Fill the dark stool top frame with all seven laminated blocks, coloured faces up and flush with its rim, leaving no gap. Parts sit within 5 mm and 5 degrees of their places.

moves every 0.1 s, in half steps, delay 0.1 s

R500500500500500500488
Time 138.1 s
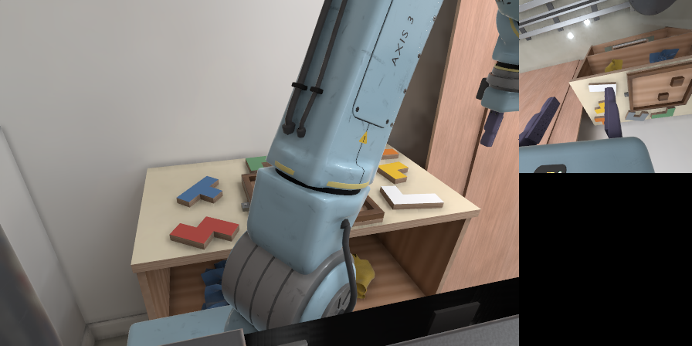C530 R602555376500600501403501477072e538472337

R500504508500508500500
R500508518500518500500
R501528541500536500500
R501556564500560500500
R499578582498574500500
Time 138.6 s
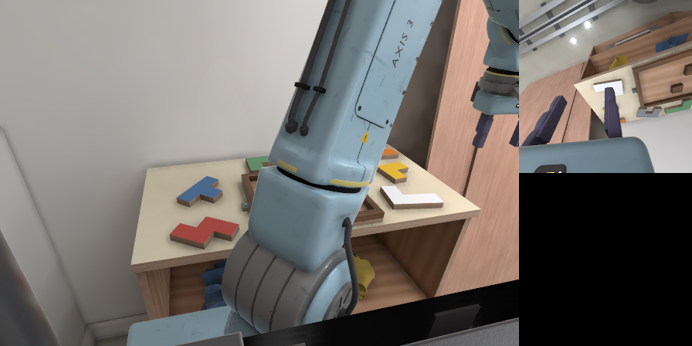C530 R602561385500600501400500505060e541475344

R499590591500582500500
R501594590500584500500
R500594588500584500500
R499594591500584498500
R499594591500584498500
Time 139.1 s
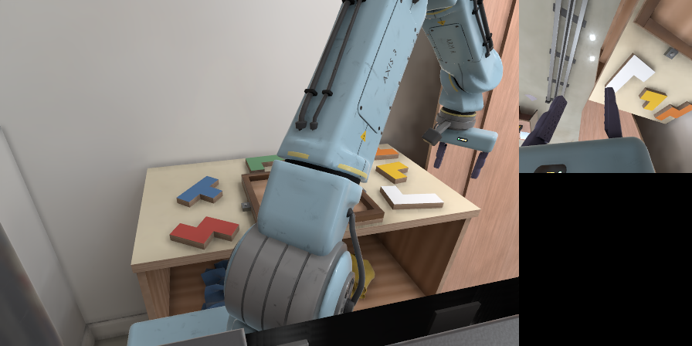C530 R602589412500600500439500579060e546491370

R500594586500582500500
R501590582500580500500
R502574567500566500500
R500550545502542500500
R501526522502524500500
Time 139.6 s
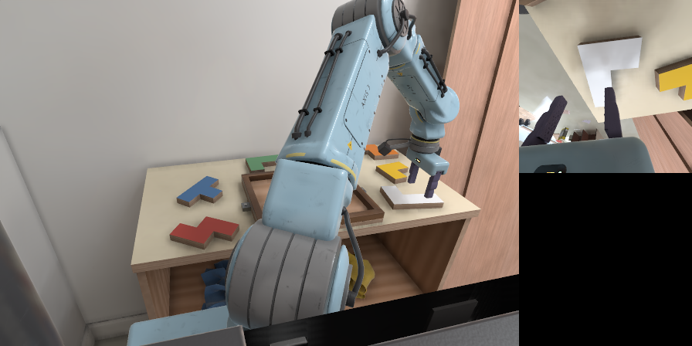C530 R602608430500600500491500600060e546513390

R500508508
hold
hold
R500502498
R501510498
R504518499
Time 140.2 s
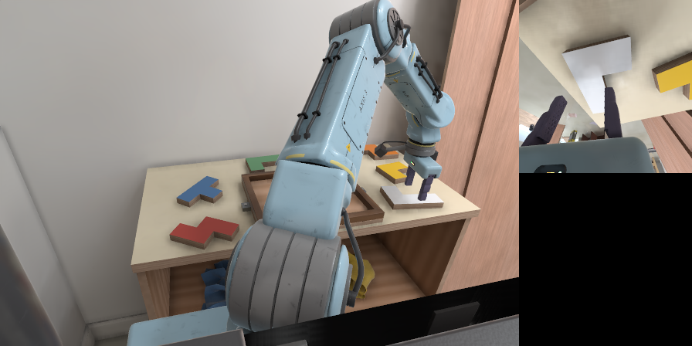C530 R602609430500600501493499600060e546515391

R504526499
R502530500
R500524500
R500516500
R500508500
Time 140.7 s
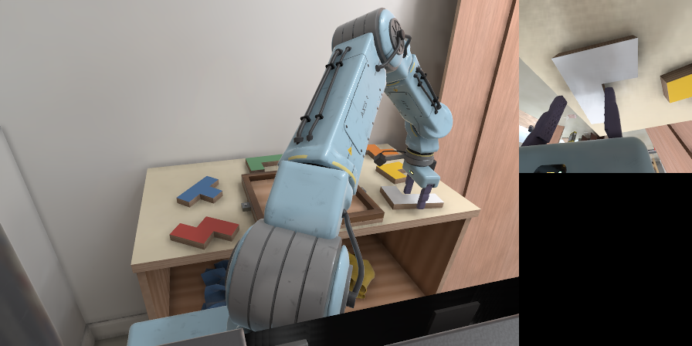C530 R603616430500600501493499600060e548518393

hold
hold
R498500500502498500470
hold
R500498500500500500500
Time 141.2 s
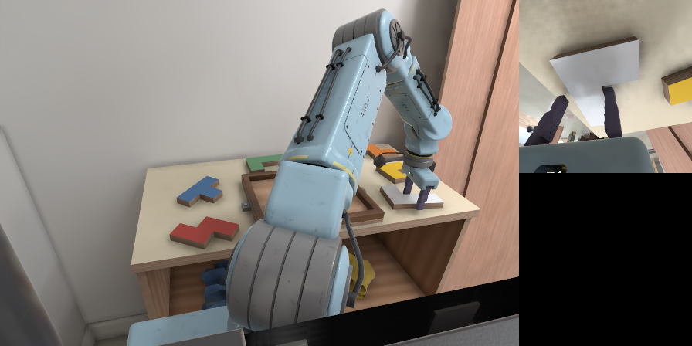C530 R603616430500600501492499600046e548518393

hold
R500500500
hold
R500498500
R500484500
R500466500
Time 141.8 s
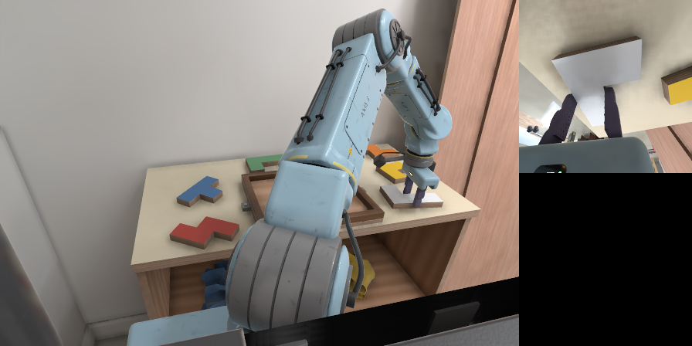C530 R603614430500600501493499600042e547517392

R498448500500496500500
R492436502500488500500
R474446504500468500500
R452466507500444500500
R435486511498422500500
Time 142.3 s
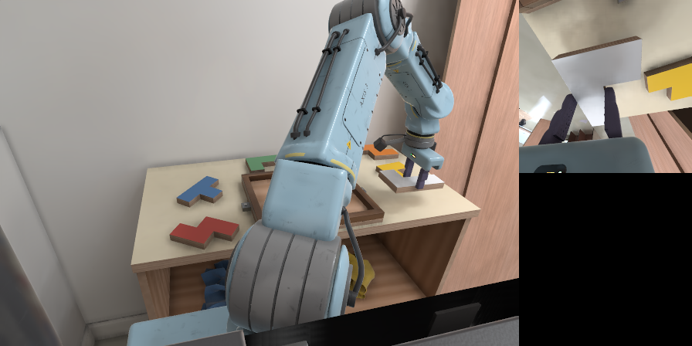C530 R597602431500600501469499595042e543508388

R427494513498410500500
R421498515500404502500
R421498513500402502500
R421500513500402500500
R421500515500404500500
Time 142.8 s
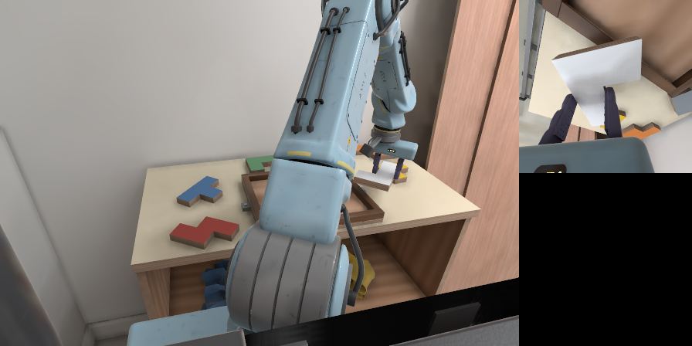C530 R577602435500600500407500536042e539500383

R419498515500402500500
R423500512500404500500
R423502512500406500500
R423504514500404502500
R423508514500404502500
